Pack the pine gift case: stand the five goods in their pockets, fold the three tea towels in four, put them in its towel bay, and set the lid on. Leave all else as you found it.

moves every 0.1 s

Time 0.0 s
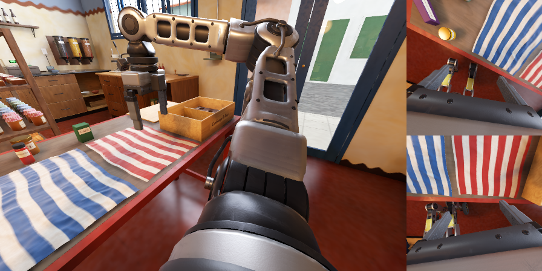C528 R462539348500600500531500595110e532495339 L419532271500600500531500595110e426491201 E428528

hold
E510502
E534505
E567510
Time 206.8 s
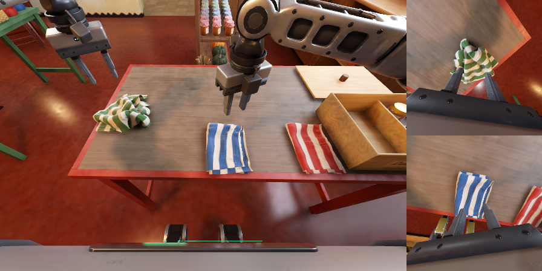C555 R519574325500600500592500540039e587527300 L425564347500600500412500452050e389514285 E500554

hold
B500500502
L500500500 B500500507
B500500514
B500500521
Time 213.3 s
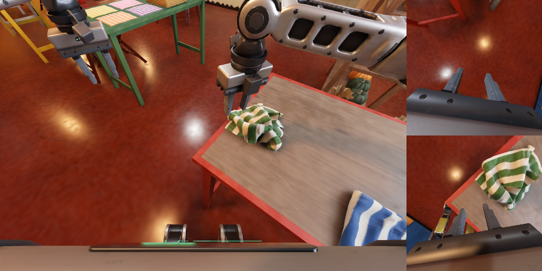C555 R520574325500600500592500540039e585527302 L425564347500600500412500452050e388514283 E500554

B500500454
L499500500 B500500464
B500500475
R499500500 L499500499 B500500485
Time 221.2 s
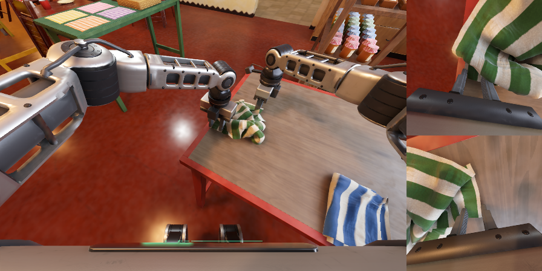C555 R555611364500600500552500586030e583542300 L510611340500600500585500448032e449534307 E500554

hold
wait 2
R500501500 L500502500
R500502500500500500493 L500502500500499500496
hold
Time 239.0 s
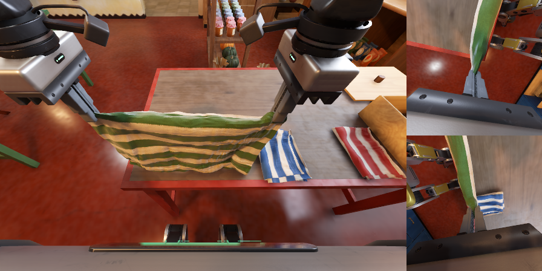C555 R534554301500600500499500600005e602494280 L443555300500600500500500400002e379508269 E500554

R500519521500500500500e496509510 L500519522
R500519521e495508510 L499519521
R500519522 L500519521
R500519522 L500519521
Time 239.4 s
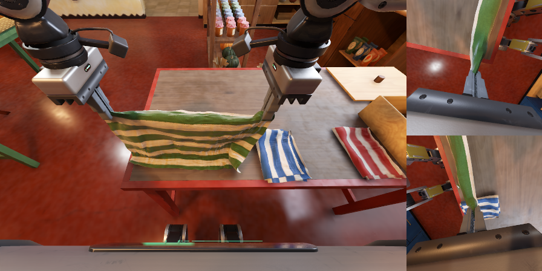C555 R534563310500600500499500600005e600498285 L443563310500600500500500400002e381511273 E500554

R500519521 L500519522
R500519521 L500518522
R500519521 L500519521
R500519521 L500519521
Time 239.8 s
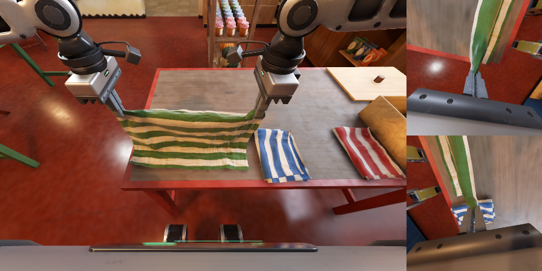C555 R533571320500600499499501600005e597503289 L443572319500600500500500400002e384514278 E500554

R500519521 L500519521
R499519521 L500519521
R500519522e490506509 L499519521
R500519521e490507509 L500519521
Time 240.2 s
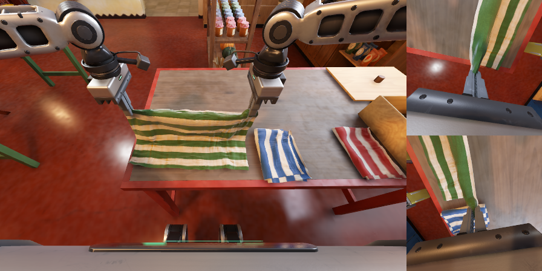C555 R533580329500600499499501600005e593507294 L443580329500600500500500400002e387517283 E500554

R500519521 L500519521
R500520521 L500519521
R500519521 L500519521
R500518520 L500519521
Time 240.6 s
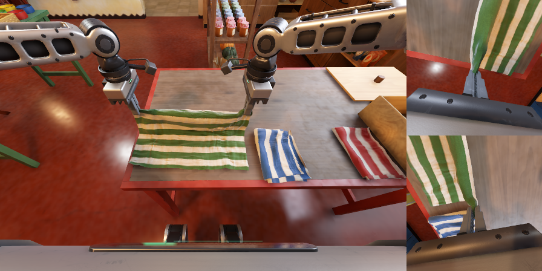C555 R533589338500600499499501600005e589512298 L443589338500600500500500400002e392521288 E500554

R500518520 L500518520
R500517519 L500517519
R499516518 L500516517
R500516517 L500515516
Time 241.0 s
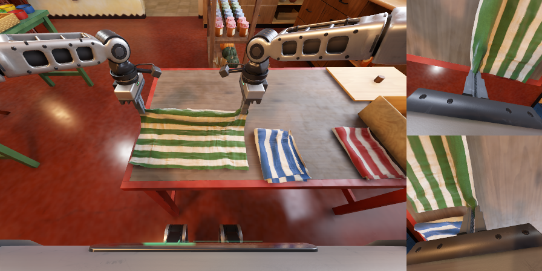C555 R533596347500600499499501600005e584518301 L443596346500600500500500400002e397525293 E500554

R500515516 L500514516
R500514515 L500514515
R500512513e489508505 L500512513
R500511512e489504504 L500511512
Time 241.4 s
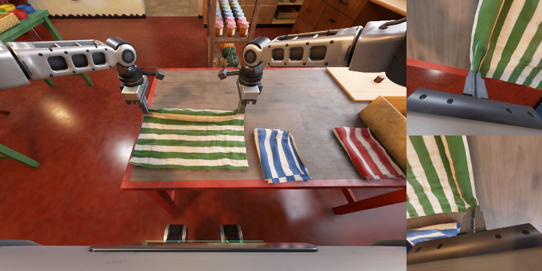C555 R533602353500600500499500600005e579523303 L443603353500600500500500400002e402529296 E500554

R500509509e492506503 L500509510
R499507507e493506503 L500507507
R500505505 L500504505
R500503504 L500503503
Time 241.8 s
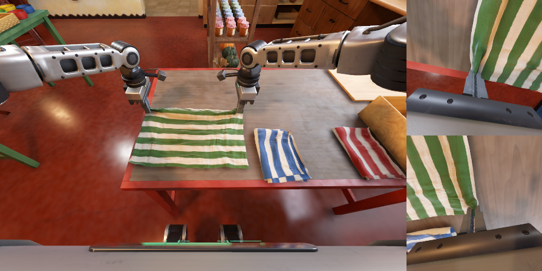C555 R533606356500600500499500600005e576525305 L443606356500600500500500400002e405531298 E500554

L500502502
hold
hold
hold
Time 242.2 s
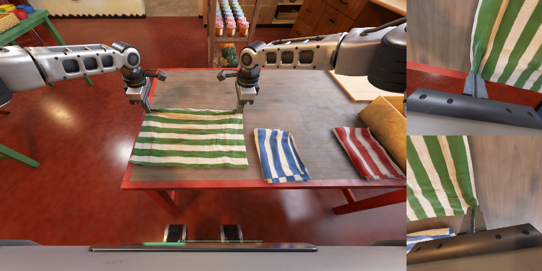C555 R533606357500600500499500600005e576525305 L443606357500600500500500400002e406531298 E500554

R500498499 L500498499
R500496498 L500496498
R500494496 L500494496
R500492494 L499491494
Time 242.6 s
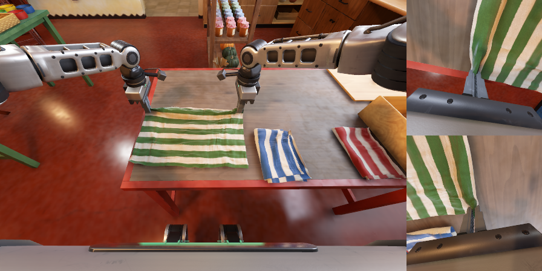C555 R533605356500600500499500600005e577524304 L443605356500600500500500400002e405531297 E500554

R500488491 L499488492
R500486489 L500486490e493489497
R499485487 L500485488
R500484485 L500485486
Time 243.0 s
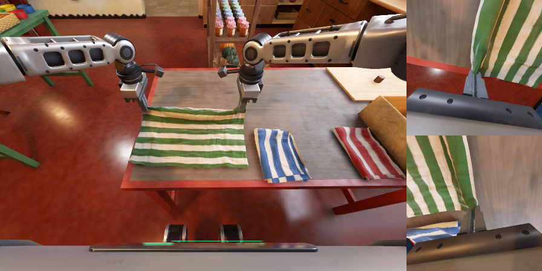C555 R533599351500600500499500600005e581520303 L443599352500600500500500400002e401526295 E500554

R500484482 L499485484
R499485481 L499485482
R499487480 L499486481
R499488479e510488493 L499488481
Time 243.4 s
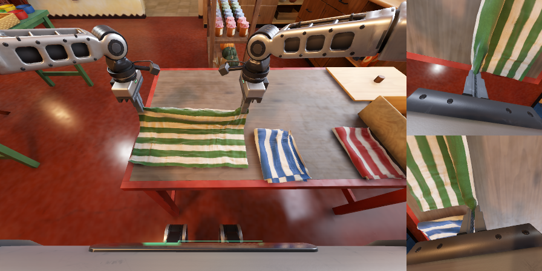C555 R533592343500600500499500600005e586515300 L442592344500600500500500400002e395523291 E500554

R500490479e509488493 L499490481
R499492479 L499492480
R499496479 L499496480
R499500479 L499500481
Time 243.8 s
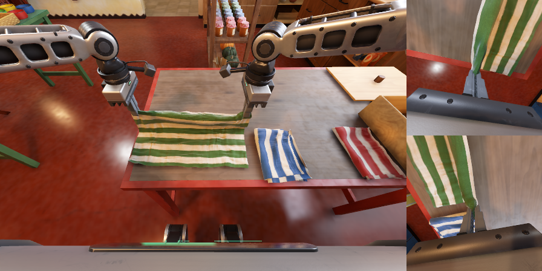C555 R532589334500600500499500600005e590511297 L442589335500600500500500400002e390521286 E500554

R500504478 L499504480e491498491
R500507477 L500507479
R499511477 L500511479
R499514478 L499514479
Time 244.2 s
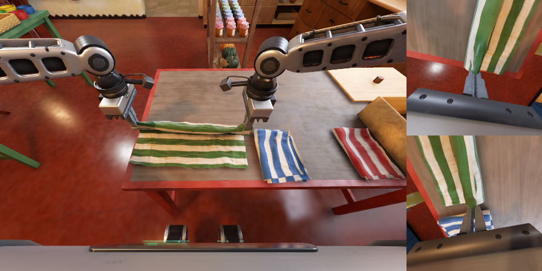C555 R532593324500600500499500600005e593512295 L442593326500600500500500400002e386523283 E500554

R499515479 L499515481
R499516479 L499516481
R500517481 L499517482
R499516482 L499516483
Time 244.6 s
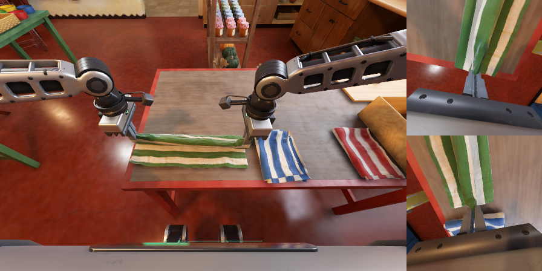C555 R532599315500600500499500600005e595515295 L441600318500600500500500400002e383526279 E500554

R499515483 L499515485
R500514485e498504501 L500514486
R500512487 L500513488e498501498
R500510489 L499511490e499501498
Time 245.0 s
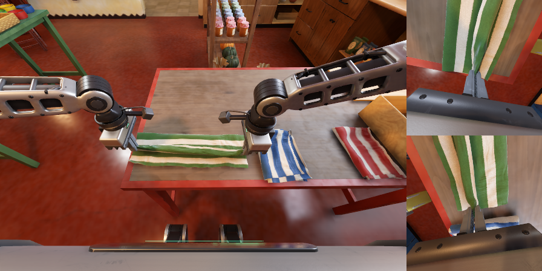C555 R532604309500600500499500600005e594516295 L441604312500600500500500400002e382527277 E500554

R500509491 L500507492e499503498
R499507493 L500507493e500503499
R499504496 L500505496
R500503497 L500503497
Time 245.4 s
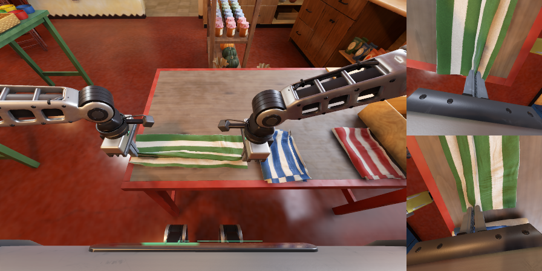C555 R531608305500600500499500600005e594519296 L441609309500600500500500400002e382529277 E500554

hold
hold
hold
R500500499500500500508 L500500499500500500511
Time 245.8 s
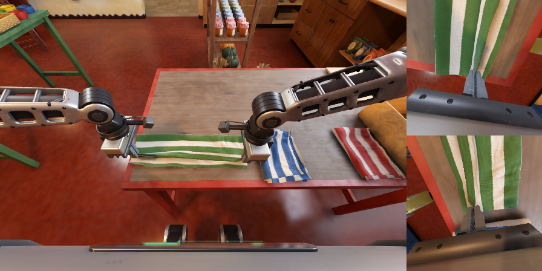C555 R531609305500600500499500600005e594519296 L441609309500600500500500400002e382529276 E500554

R500500497500500500519 L500501497500500500522
R500501495 L500501495
R500501495 L500501495
R500501494 L499501495
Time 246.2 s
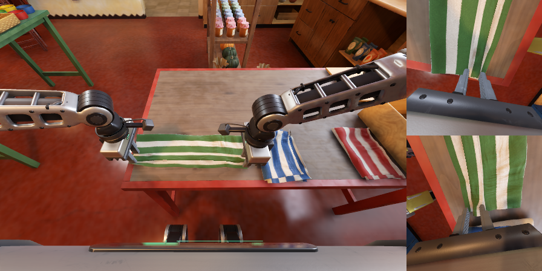C555 R531609303500600500499500600024e594519296 L441609307500600500500500400024e381529276 E500554

R500501494 L500501495
R500501496 L500501495
R500501497 L500500496
R500498498 L500498498
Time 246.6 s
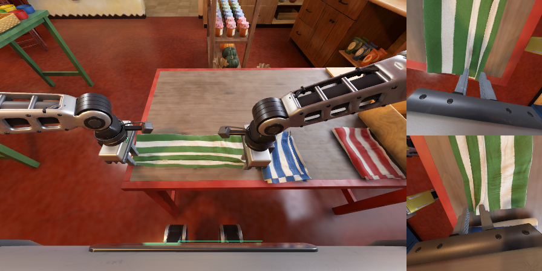C555 R531609301500600500499500600024e594519296 L441609305500600500500500400024e380529275 E500554

R500495499 L500495500
R500490500 L500490500
R500486501 L501486500
R497485503 L503485502
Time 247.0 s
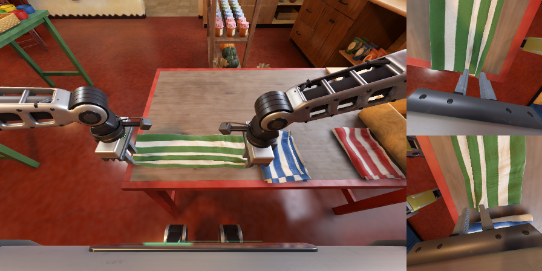C555 R531605301500600500499500600024e595517295 L441606305500600500500500400024e380528274 E500554

R493486505500500500497 L506486505499500500496
R489489509499500500500 L510489509
R485493513499500500497 L513493512
R481496515499500500500 L516496514499500500500
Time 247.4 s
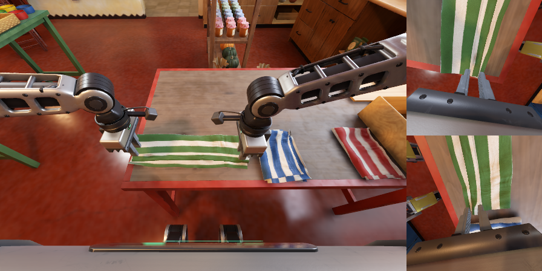C555 R526600306500600499499501600018e592515297 L446600309500600499500499400020e383526278 E500554

R479498516499500500497 L518498516499499500495
R480499517499500500500 L518499516499499500500
R480499517 L518499515499500500500e517498519
R482499515499500500500 L516499513e516498516
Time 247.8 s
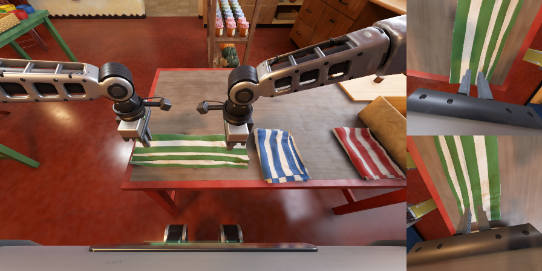C555 R517599313500600497499503600015e583516301 L454600316500600497501497400015e390526287 E500554

R485499513499500501497 L513499512499500500497e513499512
R489499510 L510499509e510500509
R493500506500500500500 L507500505e506499505
hold
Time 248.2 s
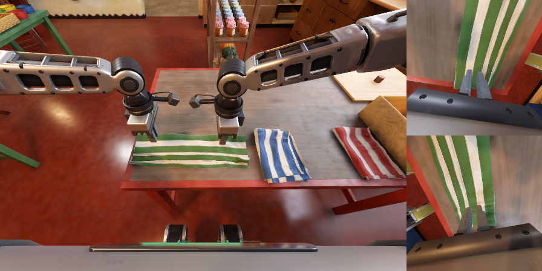C555 R513599316500600496499504600012e578517303 L458599319500600496501496400012e395525291 E500554

hold
hold
R500501500 L500501500
R500503500 L500503499
R500506500 L500507498
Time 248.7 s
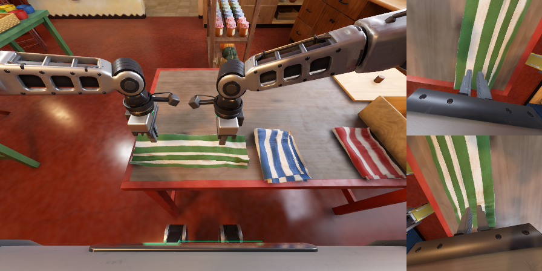C555 R513600316500600496499504600012e578517304 L458600319500600497501497400012e395525291 E500554

R500509499 L500510497
R500512499e498502501 L500512496
R500514499 L500513496
R500514500 L500514498
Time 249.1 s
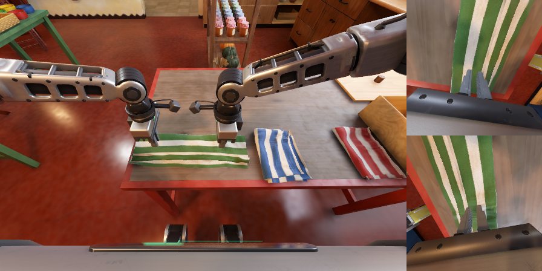C555 R513604316500600496499504600012e577519304 L458605317500600496501496400012e395528291 E500554

R500513500 L500513499
R500511500 L500511499
R500509499 L500509500
R500506500 L500507500
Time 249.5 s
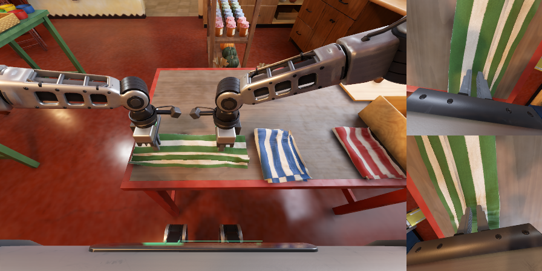C555 R513610316500600496499504600012e576522305 L458610317500600496501496400012e396530291 E500554

R500504500 L500504500
R500503500 L500502500
R500502500500500500507 L500501500500500500506
R500501499 L500501498
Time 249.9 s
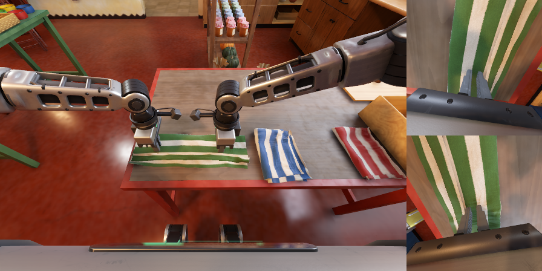C555 R513611316500600496499504600012e575523305 L458611317500600497501497400012e396531291 E500554

R500500497500500500513 L500501497500500500507
R500500496 L500501496
R500500496500500500507 L500501496500500500507
R500500496 L499501495
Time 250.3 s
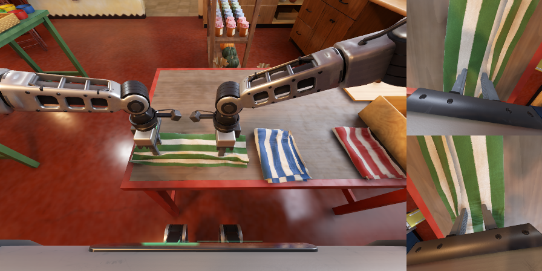C555 R513611315500600497499503600032e576523305 L458611316500600497501497400032e395531291 E500554

R500500496500500500507 L499501496500500500507
R500500496 L500501496
R500500497500500500506 L500501496499500500506
R500500497 L500501496
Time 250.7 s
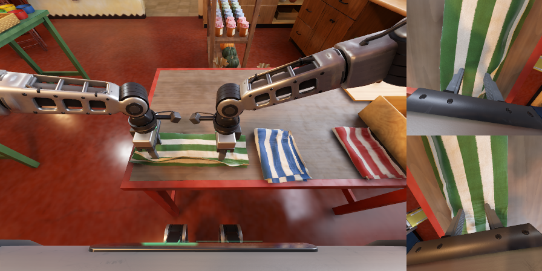C555 R513611313500600497499503600045e576522305 L458611314500600497501497400045e395531291 E500554

R500500496500500500507 L500501496499500500507
R500500496 L500501495
R500500496499500500507 L500501496500500500506
R500500496 L500501495
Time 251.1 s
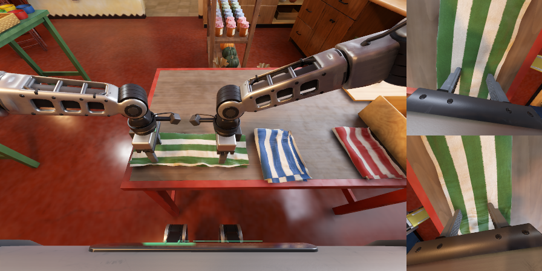C555 R513611311500600496499504600059e576522304 L458611312500600497501497400058e394531290 E500554

R500500496500500500506 L500501496499500500507
R500500496 L499500496
R500500497500500500507 L499501496500500500507
R500500497 L500501496
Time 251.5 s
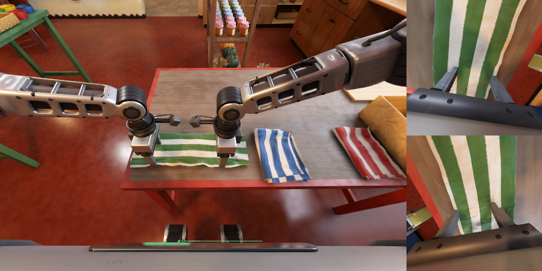C555 R513611310500600496499504600072e576522304 L458611311500600497501497400072e394531290 E500554

R500500497 L500501496
R500500498
L500500499
R500498499 L500498500
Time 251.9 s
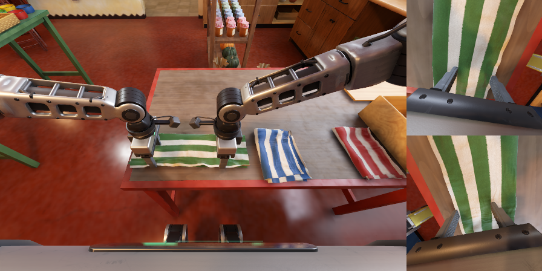C555 R513611309500600496499504600072e576522304 L458611310500600497501497400072e393531289 E500554

R500495500 L500495500
R500490500 L500490500
R500486500 L500486500e500491500
R500484500 L500484500e500490500
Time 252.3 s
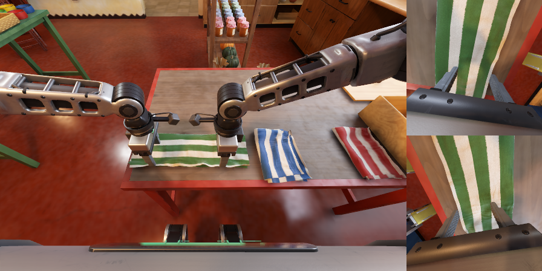C555 R513607309500600496499504600072e577520304 L458607309500600497501497400072e393529289 E500554

R500483500 L500483500e498489499
R500484500 L500484500e499492499
R500487500 L500487500
R500493500 L500493500
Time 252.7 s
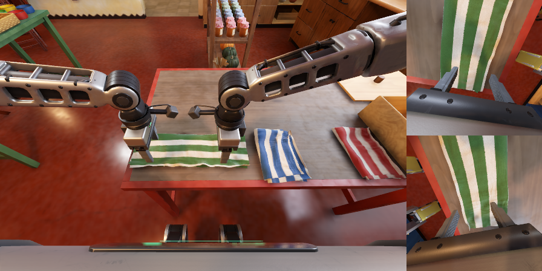C555 R513601309500600496499504600072e579516303 L458601309500600497501497400072e392526288 E500554

hold
hold
hold
R502499500 L502500500500499500500
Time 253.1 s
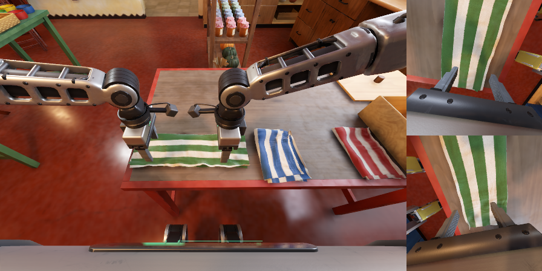C555 R513599308500600496499504600072e579516303 L458600309500600497501497400072e392525288 E500554

R505497501 L504500501500498500497
R510494501 L507500501500495500500
R514492501e513490493 L509499501500493500497
R518489502e516490491 L513499501500491500500
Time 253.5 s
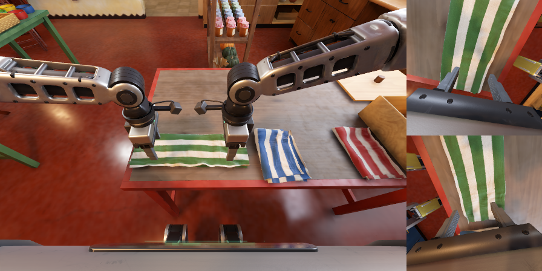C555 R518596309500600496499504600072e583514301 L461599310500600497510497401067e394525290 E500554

R521486502 L515498502500489500496
R525484503 L518498502501487500500
R529484504500500500497 L519498502501486501496
R532485505 L520498502501485501500
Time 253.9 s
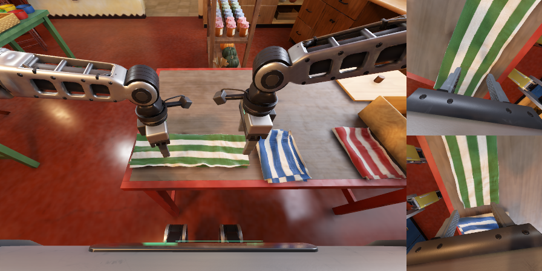C555 R529590310499600497499503600072e593511295 L469598311500600498529498404059e400526295 E500554

R534486505 L521498502500485500496
R535488507e524495478 L520498502500485500500
R536490508 L520498502501485500496
R537492509500500499495 L520498503501484500500
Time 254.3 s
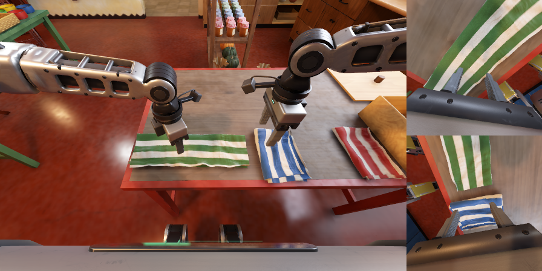C555 R545584314499600496499504600064e605509285 L478598312500600499551499414051e408527299 E500554

R538493510500500499492 L521498503501484500496
R538493511 L521499502501485500500e520497509
R539493510500500500497 L522499502501486500500
R539494510 L523500502501485501500
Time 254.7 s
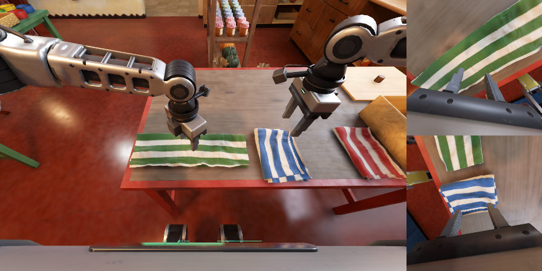C555 R562581318499600496499504600058e614511274 L488597313500600500569500428047e416526303 E500554

R538494511500500500497e512503482 L525501502500485501497
R538493511e510501483 L526502502500485501500
R538493510500500499497e508503486 L527502501501485500500
R535495509e506503489 L528502500501486500500
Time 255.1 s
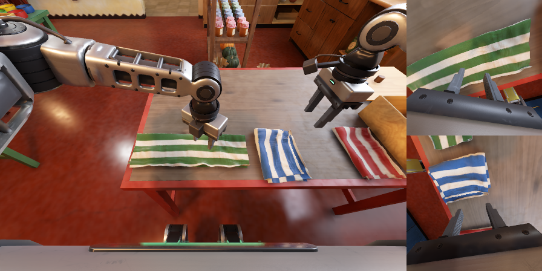C555 R578579323500600496499504600052e619513267 L499598313498600501584502446044e428528307 E500554

R531495508e505501490 L529502501501486501500
R525496507 L529503501500485501500
R519497505 L529503501500485501497
R514497504 L528503501501486501500
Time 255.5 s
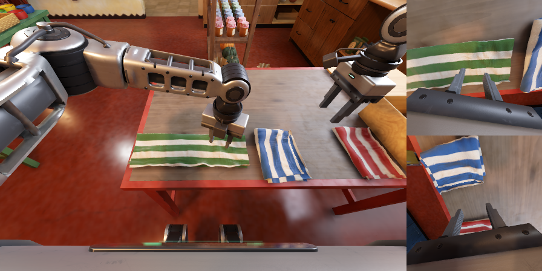C555 R588577325500600496499504600052e621514263 L512599314496600500594504466041e442530308 E500554

R509498503500500500497 L529503501501486501500
R504499501500500500497 L529504501501486501500
L528504501501486501500
L525504501501487500500
